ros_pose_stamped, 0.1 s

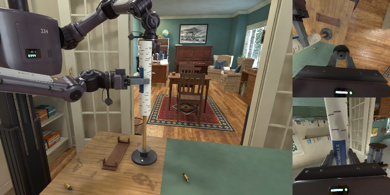R 612 57 354, 85 52 -1, -52 85 0, 47. L 580 203 376, -1 0 -100, -34 94 0, 27. Base. Camera 842 -543 473, -34 90 -29, 94 35 1
right_pose: {position: {x: 0.6125, y: 0.0573, z: 0.3539}, orientation: {x: -0.192, y: 0.683, z: 0.191, w: 0.678}}
right_gripper: {position: 0.0466}
left_pose: {position: {x: 0.5795, y: 0.2026, z: 0.3759}, orientation: {x: 0.174, y: -0.985, z: -0.001, w: 0.003}}
left_gripper: {position: 0.0265}
base: {forward: 0.0000, left: 0.0000, turn_left: 0.000}

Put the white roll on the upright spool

right_pose: {position: {x: 0.6118, y: 0.0575, z: 0.3046}, orientation: {x: -0.192, y: 0.683, z: 0.191, w: 0.678}}
right_gripper: {position: 0.0407}
left_pose: {position: {x: 0.5789, y: 0.2026, z: 0.3762}, orientation: {x: 0.174, y: -0.985, z: -0.001, w: 0.003}}
left_gripper: {position: 0.0000}
base: {forward: 0.0001, left: 0.0000, turn_left: 0.000}
